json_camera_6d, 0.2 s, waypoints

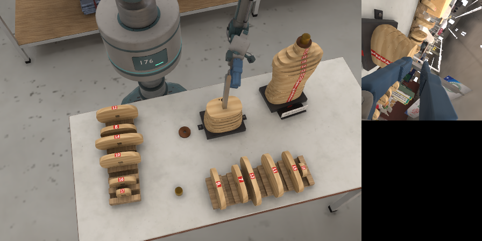R 219 -146 1327, -9 94 -31, 16 -30 -94, 23. Base. Camera 1283, -5 -48 -88
{"arm": {"position": [0.219, -0.146, 1.327], "rotation": [0.984, 0.136, 0.119, 0.155, -0.298, -0.942], "gripper": 0.023}, "base": [0.000, 0.000, 0.000]}

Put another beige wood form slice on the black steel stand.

{"arm": {"position": [0.298, -0.116, 1.256], "rotation": [0.730, -0.396, 0.558, 0.618, 0.032, -0.786], "gripper": 0.023}, "base": [0.000, 0.000, 0.000]}
